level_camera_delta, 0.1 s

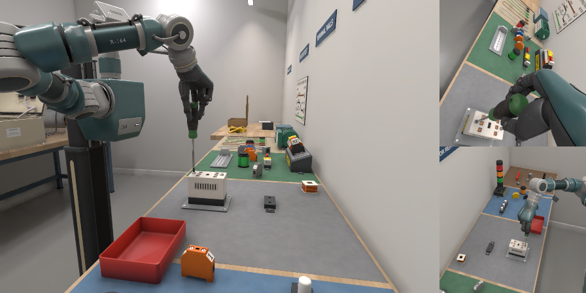R -74 45 692, 3 100 1, 36 -2 93, 24, tips 16 27 124, 24 67 125, 6 66 125, -10 43 56, -22 42 51. Base. Camera 302, 0 19 98, 100 0 0

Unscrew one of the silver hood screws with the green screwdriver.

R501498501501461500485t502524492i498484495m500492498r500500500l500500500 B500500500
